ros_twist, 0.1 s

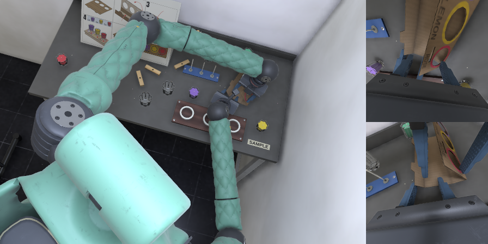R 763 176 16, 76 24 -60, 31 -95 1, 53. L 791 139 49, -18 12 -98, 29 -94 -17, 68. Base. Camera 61 -101 1349, 31 22 -93, 76 -65 10

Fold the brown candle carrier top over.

right_twist: {linear: {x: 0.000, y: 0.000, z: 0.000}, angular: {x: 0.00, y: 0.00, z: 0.00}}
right_gripper: {position: 0.053}
left_twist: {linear: {x: -0.002, y: -0.004, z: -0.002}, angular: {x: 0.00, y: 0.00, z: 0.00}}
left_gripper: {position: 0.068}
cmd_vel: {linear: {x: 0.000, y: 0.000}, angular: {z: 0.00}}
